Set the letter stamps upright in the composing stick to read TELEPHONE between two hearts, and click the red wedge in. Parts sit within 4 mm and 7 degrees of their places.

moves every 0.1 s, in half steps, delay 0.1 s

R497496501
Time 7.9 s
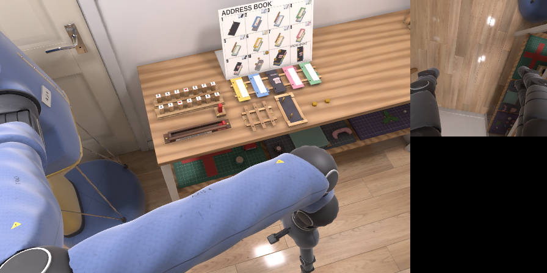C560 R547709293499600499458500591152t500408677i515590678m485590678e447598254

R497494501
R497488501e506498500
R496480501e504488499
R496472501e506480500
R496466501e506474502
R497456501e506466502
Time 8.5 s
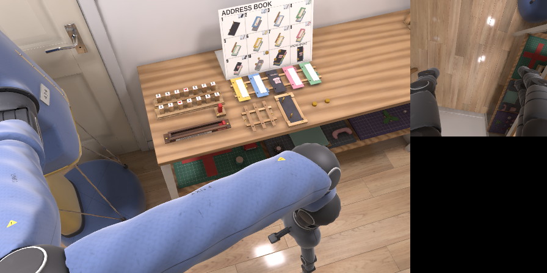C560 R547706293499600499458500591152t500408677i515590678m485590678e447595254

R497450501e506460502
R497444503e505456504
R497446501e505458504
R497452501e506464502
R497456501e506464500
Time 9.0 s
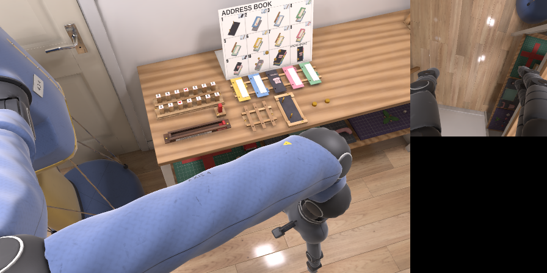C560 R547693293499600499458500591152t500408677i515590678m485590678e446583254

R497454501e506462502
R496454501e506462502
R495456502e506466500
R495456502e506464500
R497454501e508462503
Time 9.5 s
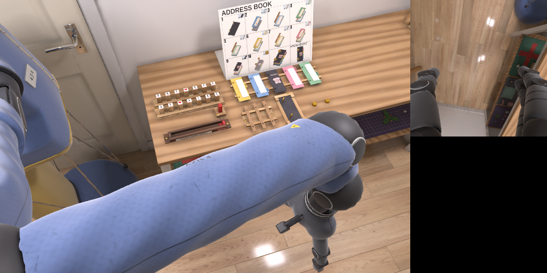C560 R547682293499600499458500591152t500408677i515590678m485590678e446572254

R497454501e508462503
R497456501e506464500
R497452501e506462502
R496456501e506464500
R495456502e506464500
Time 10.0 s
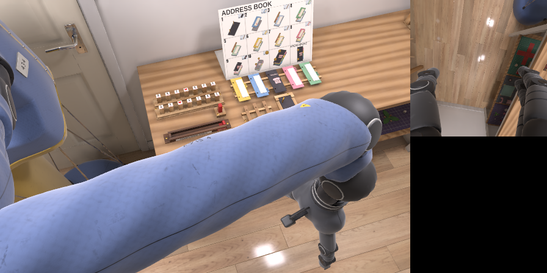C560 R547671293499600499458500591152t500408677i515590678m485590678e446561254

R497452501e506460502
R497452501e508462503
R496452501e506462502
R495456502e506464502
R497458503e508466503
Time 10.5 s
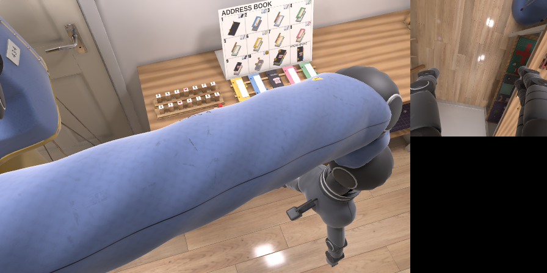C560 R547661293499600499458500591152t500408677i515590678m485590678e446549254

R497460501e508468501
R497456501e508464501
R496454501e506462500
R496450501e506460502
R496452501e506462502
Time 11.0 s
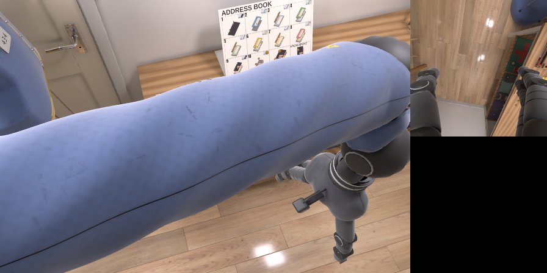C560 R547649293499600499458500591152t500408677i515590678m485590678e446538254

R497454503e508462503
R497456503e508462503
R497454501e508462503
R496454501e506464500
R496458501e508466501
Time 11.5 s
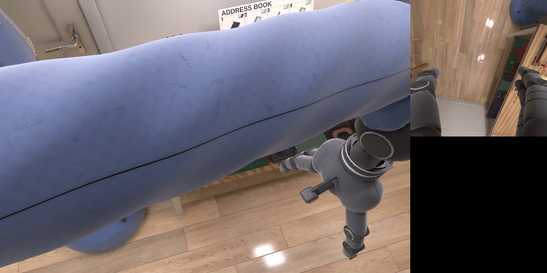C560 R547637293499600499458500591152t500408677i515590678m485590678e446527254

R495468502e509470499
R497476503e508478501
R497484501e508490501
hold
hold
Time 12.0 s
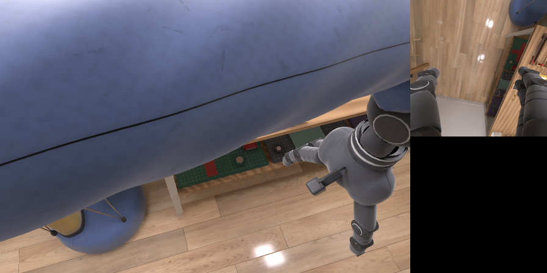C560 R547631293499600499458500591152t500408677i515590678m485590678e447519254

hold
hold
R495494502
R496496501
R494502498
R494512494499502497500
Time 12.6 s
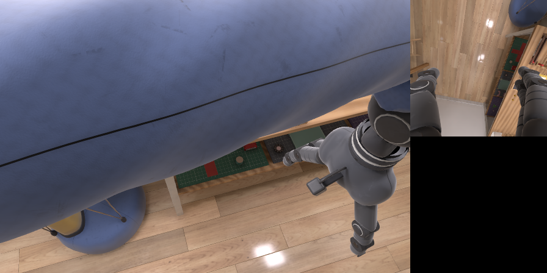C560 R547630293499600499458500591152t500408677i515590678m485590678e447519253

R493520489
R490526486499504496500
R489534483498504495500
R486542484498504495500
R487548484498506495500
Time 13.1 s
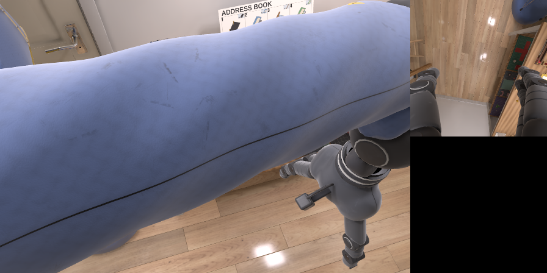C560 R546639289502600498460503592152t500408677i515590678m485590678e445524249

R487554484498506493500
R484564486499506491500
R483568489500506489500
R479572492500508489500
R479574499500508489500
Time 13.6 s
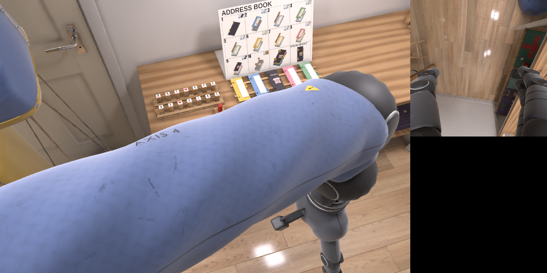C560 R543656285509600496466506594152t500408677i515590678m485590678e442535240

R478578509500508489500
R475580516502508488500
R475580523503508486500
R471582532505508485500
R472580543505510485500e490592469
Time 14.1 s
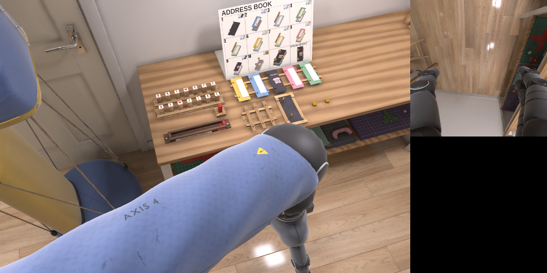C560 R537678288519598496474509596152t500408677i515590678m485590678e440552231

R471574551507510486500e489598471
R470572559507510486500e490594475
R469564567510510484500e494594483
R468560576512510485500e494590487
R468552582514510484500e493586489
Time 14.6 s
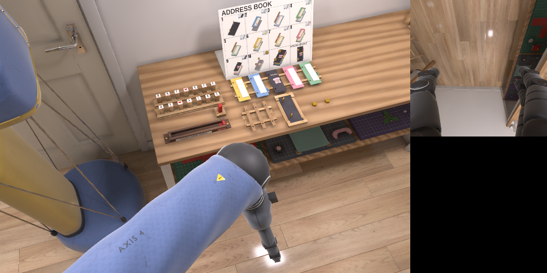C560 R531696301531595500483505598152t500408677i515590678m485590678e437576225

R465546585514510484500
R464538593514510484500
R463534591516510487500
R465524591516510487500
R464516587515510488500e502562507
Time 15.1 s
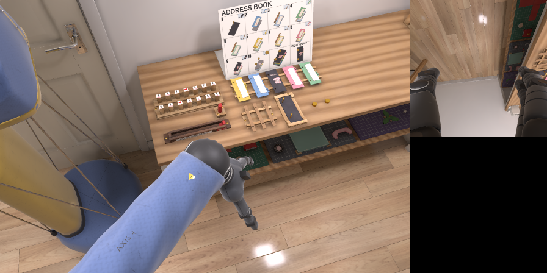C560 R523709326545589509494493600152t500408677i515590678m485590678e437601224

R465510585515510488500e505552510
R466502581517508489500
R464500576516508491500
R467498569513508492500
R470494564513508492500e502540513
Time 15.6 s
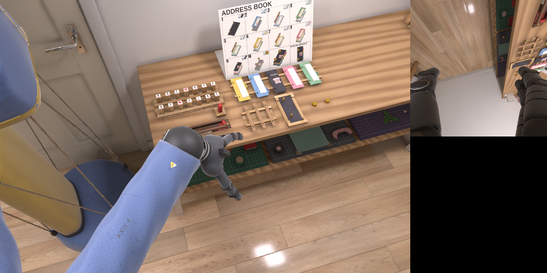C560 R515711348554582516501480598152t500408677i515590678m485590678e438619228

R475490557513506494500e503524510
R475490551510506495500e504520506
R478490543508504495500e500520506
R481490534508504496500e499514504
R485492524505502498500
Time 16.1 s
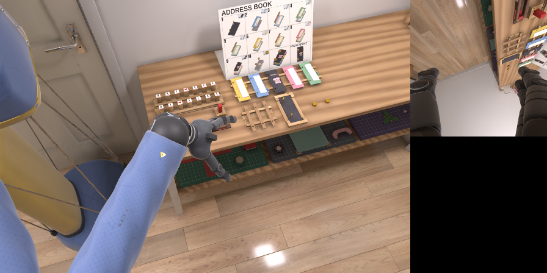C560 R509709361560578521505471595152t500408677i515590678m485590678e439630232

R489492517504502499500
R491494512
R495496507501500498500
R497496503
hold
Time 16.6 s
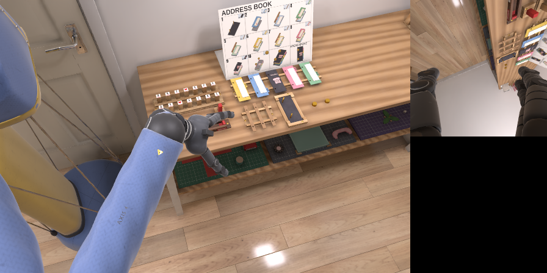C560 R508709364561577522506468595152t500408677i515590678m485590678e439634233

hold
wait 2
R495494502
hold
R495494502
hold
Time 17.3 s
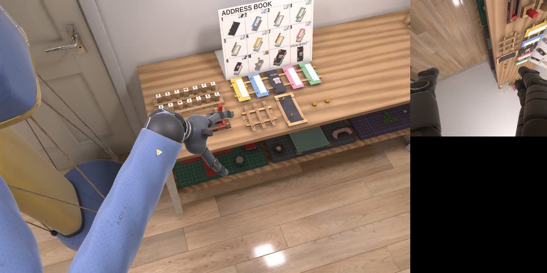C560 R507708364561576522506468595152t500408677i515590678m485590678e439633233

hold
hold
R485500524t500508500i500492500m500492500
R472506547t500512500i500488500m500488500
R462510565t500511500i500489500m500489500
R454512575t500509499i500490499m500490499
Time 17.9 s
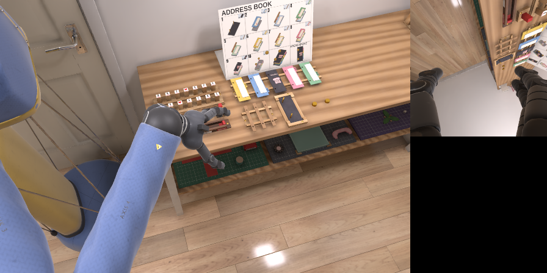C560 R505709368561576522506468595145t500415677i515583679m485583679e441640237

R446516585499502502500t500507500i500489500m500489500
R446516585t500506500i500489500m500489500
R463510561t500506500i500489500m500489500
R480504533t500507500i500489500m500489500
R488500517t500507500i500489500m500489500
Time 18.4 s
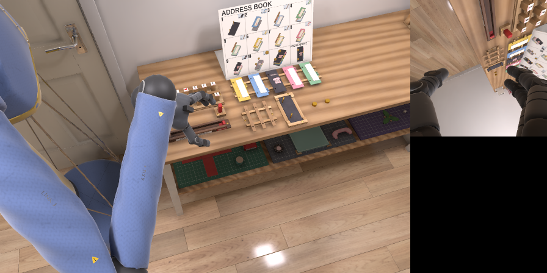C560 R494714388561576522506468594115t500428677i515565678m485565678e451664260

R486498516t500508500i500489500m500489500e525494518
R488500517t500508500i500489500m500489500e538472512
R489500517t500509500i500488500m500488500e545460510
R489500519t500509500i500488500m500488500e548456513
R486498520t500509500i500488500m500488500e553448517
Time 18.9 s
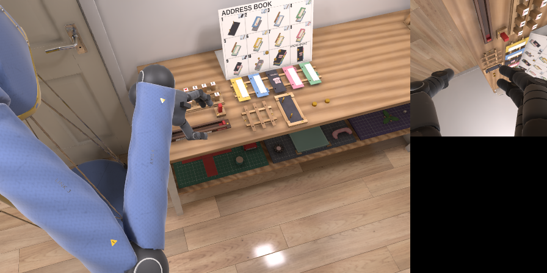C560 R492715392561576522506468594086t500440677i515549678m485549678e460661268

R485496518t500509500i500488500m500488500e555444518
R484498515t500509500i500488500m500488500e554442520
R482498519499498502500t500511500i500488500m500488500e553440524
R484498520t500512500i500494500m500494500e550438531
R488498517t500512500i500494500m500494500e552432534
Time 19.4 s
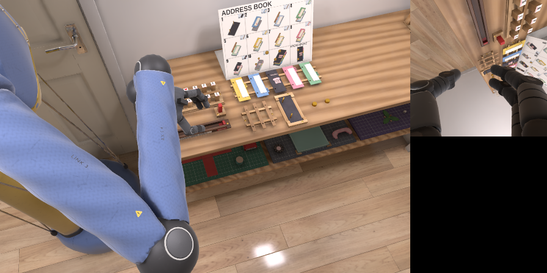C560 R489716396561576523506468594055t500454677i515531678m485531678e475648276

R485498518t500513500e553432543
R484500522t500509500i500499500m500499500e552434551
R484500520t500507498i500493498m500493498e550432556
R484500520t500504500i500499500m500499500e548432562
R483500517t500507498i500495499m500495499e543436564
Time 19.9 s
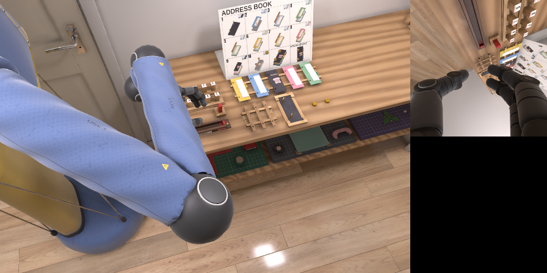C560 R487717400561576523505467594036t500468677i515527678m485527678e491631290

R485498518t500514496i500491497m500491497e539436568
R484500520t500501500i500502500m500502500e536440571
R484500520i500504501m500504501e531444573
R483500517497502501500e528448574
R483500517e525452573
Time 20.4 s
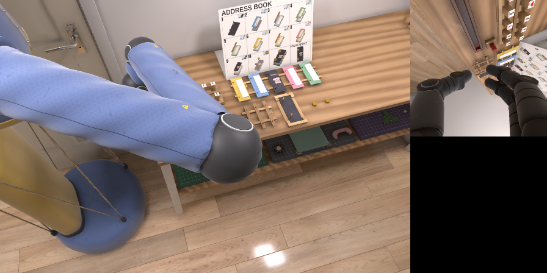C560 R484718404561576523505467594028t500474676i515525677m485525677e503615311

R484500520e521454571
R481504523e519454588
R477506528e518446615
R474508535e510444636
R474508537e503450633
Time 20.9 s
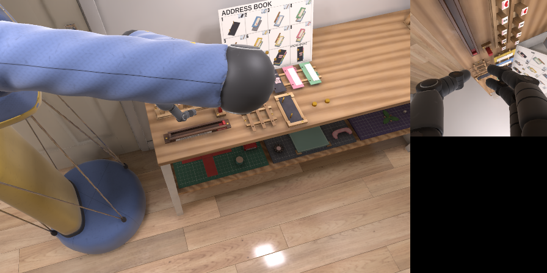C560 R481720410560576523506467594031t500472676i515526678m485526678e509602338

R474506537e495460619
R472510537e485470616
R469514540e479476622
R466516547e472482624
R462520552e467498614
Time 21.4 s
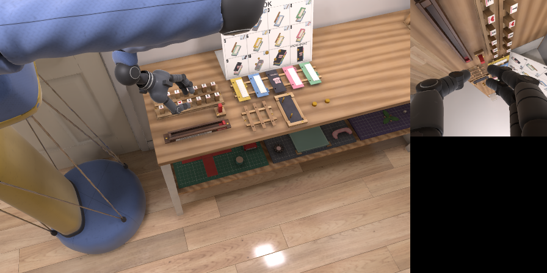C560 R475723420560576522506468594031t500472676i515526678m485526678e506592376

R461524560e470512587
R460536562499500502500e478534560
R465538555499498502500e483538541
R470542542
R481532529
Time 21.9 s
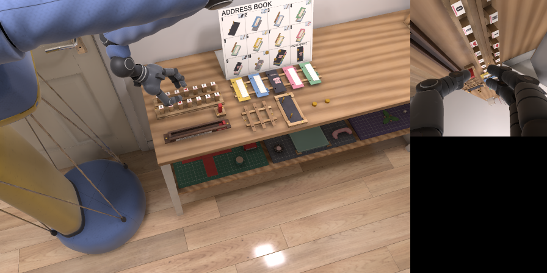C560 R467733435560577522506468595031t500472676i515526678m485526678e498597402

R485528518
R491516507500500500500
hold
hold
hold
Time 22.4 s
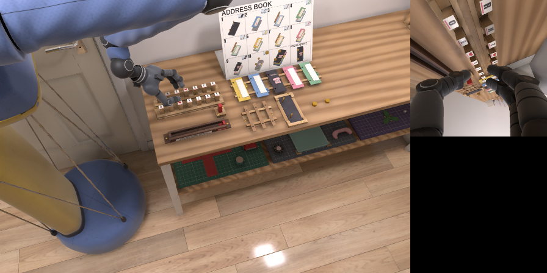C560 R465738438560577522506468595031t500472676i515526678m485526678e496603406

hold
R498508499e500502494
R499520497e495504502
R499534496499500497500e492510516
R500544494e493522508
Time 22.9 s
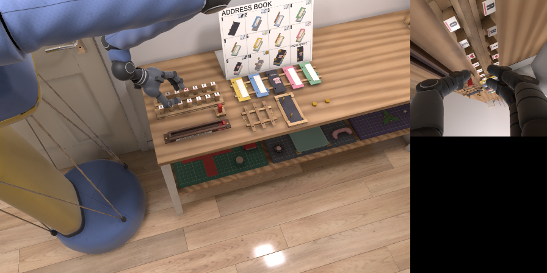C560 R465741438560577522506468595031t500472676i515526678m485526678e495603407

R500540494
R500528494
hold
R496502499
hold
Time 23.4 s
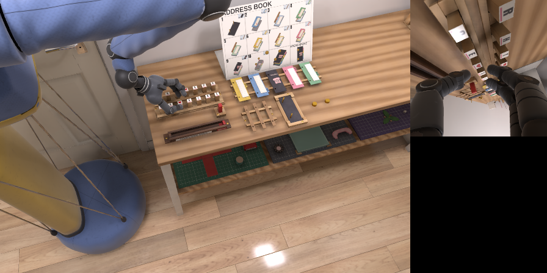C560 R466749437561577522506469595031t500472676i515526678m485526678e494609408

hold
R495514502t500503500i500496500m500496500
R494528500t500511500i500489500m500489500
R494526498t500502500i500498500m500498500e495520496
R496514501501500498500t500501500i500498500m500498500
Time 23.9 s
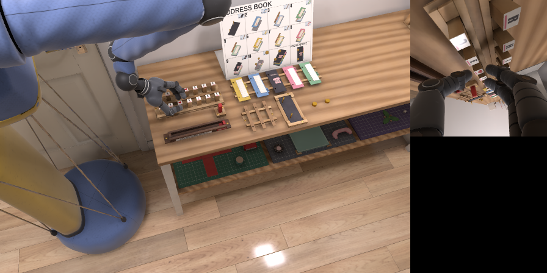C560 R466752437560577521506469595025t500476676i515523678m485523678e494612407

Rt500504500i500495500m500495500
Rt500504500i500495500m500495500
Rt500504500i500495500m500495500
R496496499i500499500m500499500
R498490499t500504499i500497499m500497499
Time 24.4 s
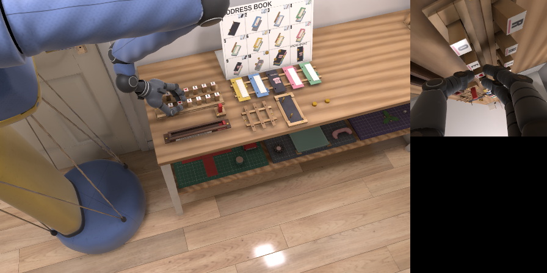C560 R466754437561576522506469595014t500481676i515517678m485517678e493614409

R497478501t500507497i500494498m500495498
R496460499t500508497i500493497m500494498
R495448492500500500500i500492497m500495498e512470483
R494460470e530502441
R494480447502500501500e536524417
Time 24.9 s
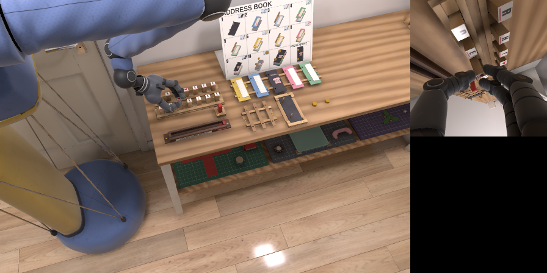C560 R466746435561577522506468595007t500484675i515517678m485511676e494609408

R495496449502500501500e528520436
R496498475e513506471
Re503500491
hold
hold
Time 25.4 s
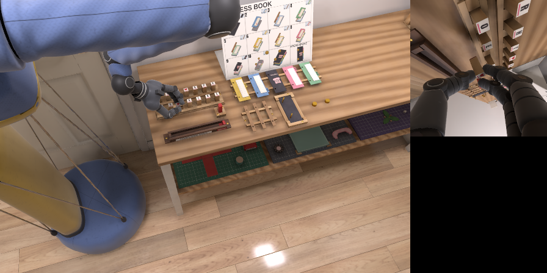C560 R465745428560577523506468594007t500484675i515517678m485510676e498612397

R494498498500500500500
hold
R497498501
R498498506 B499500499
R498496510500498500500 B497500498
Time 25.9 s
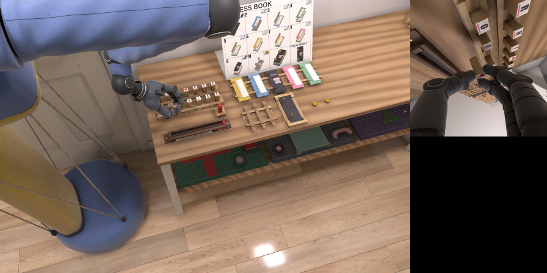C560 R465745428560577523506468594007t500484675i515517678m485510676e498612397

R500496513 B495500496
R503496516500498500500 B494499494
R505496521500496500500e510482478 B492499493
R508496526 B491499492
R509496530500496500500 B489499491
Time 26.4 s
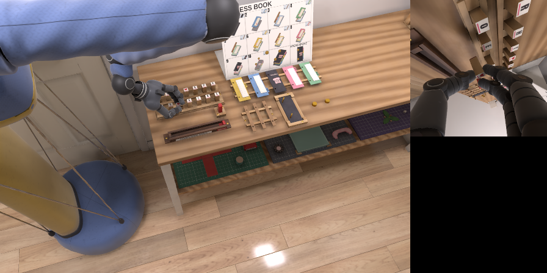C560 R465745428560577523505468595007t500484675i515517678m485510676e497610390

R510496533500496500500 B488499489
R510496535500496500500 B487499488
R511496537502494501500e507474479 B486499488
R514496542502494501500 B484499487
R516496543500494500500 B484499486
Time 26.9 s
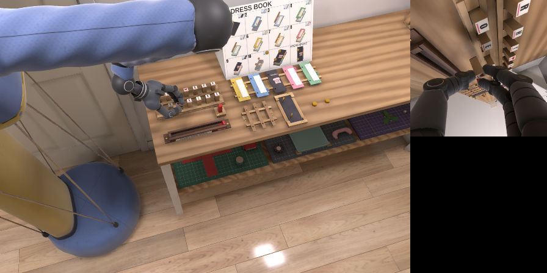C560 R465745428560577523506468594007t500484675i515517678m485510676e493606378

R516496544500494500500 B484499485
R514496546499494502500e505470497 B484499485
R517496546501494502500e501468498 B483499486
R517496548502492500500e501470502 B483499485
R516496545500492500500 B483499485
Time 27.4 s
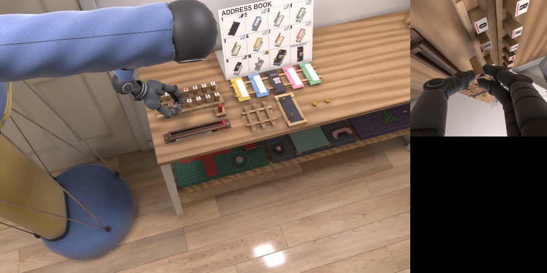C560 R466745428560577522506468594007t500484675i515517678m485510676e484601366

R517496543500494500500t500505499i500491497 B484498486
R517496543500494500500 B484498486
R516498540500494500500e499482512 B485499487
R515496538500494500500e498482512 B485499487
R513496537e498488512 B487499488
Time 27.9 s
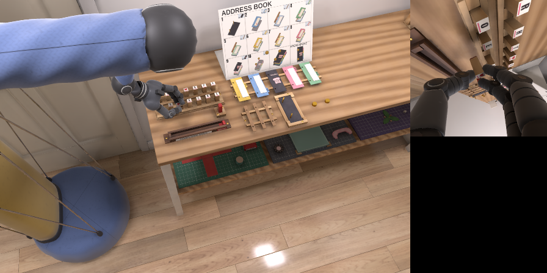C560 R466745427560577522506468595007t500484676i515516678m485510676e475597357

R510498532502496500500e499490506 B488499489
R511498528502496500500e499490504 B489499491
R510498524500496500500e499492506 B490499492
R506494523500496500500 B492500493
R505496519 B494500494
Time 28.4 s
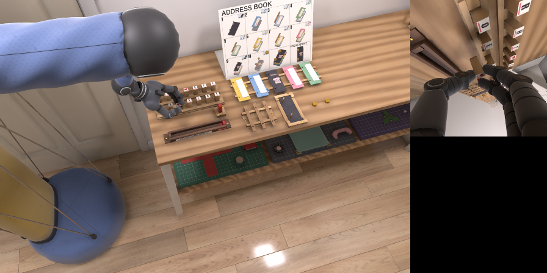C560 R465745427560577522506468594007t500484676i515516678m485510676e467594352

R504498515 B495500496
R501498508 B497499498
R497498504
hold
hold
